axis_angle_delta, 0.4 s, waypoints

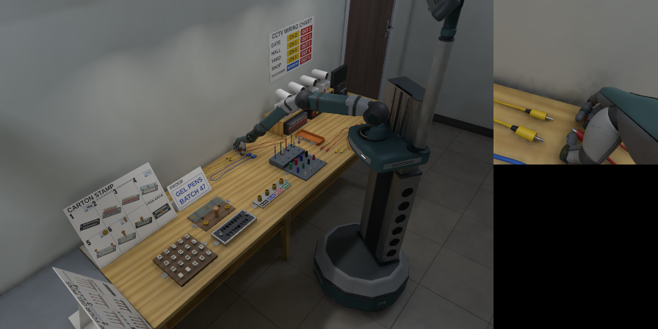R 630 -493 3, 38 13 -92, 32 -95 0, 13, tips 17 27 106, 18 66 107, 6 44 74. Base. Camera 914 1293 1243, -15 -79 -59, -97 23 -6

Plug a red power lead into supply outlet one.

position: 0.0 0.0 -0.2; rotation: -0.76 -0.30 -0.58 0.2; gripper: 1.3; thumb: 0.0 -0.1 0.1; index: 0.0 0.0 0.0; middle: 0.0 0.0 0.1
base: 0.0 0.0 0.0
